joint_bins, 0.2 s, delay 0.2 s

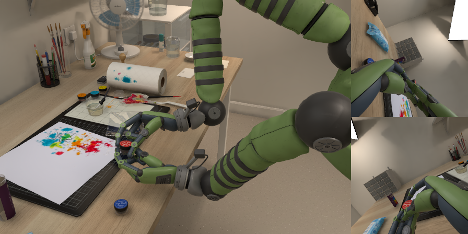R joints 41 47 8 131 -18 -80 41, 612 -400 121, 84 35 -41, 45 -87 21, 16, tips 15 21 148, 21 67 145, 6 37 67. L joints -37 100 9 67 2 -75 74, 608 -417 112, 33 -92 22, -94 -33 5, 16, tips 16 -19 147, 16 -66 144, 6 -36 74. Torso joints 474. Camera 821 330 646, -37 -78 -50, -90 43 1

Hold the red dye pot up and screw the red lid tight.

124 132 134 131 151 115 123 1 129 129 128 128 128 128 128 128 128 128 128 128 128 128 128 128 0 129 122 127 129 133 125 127 128 127 128
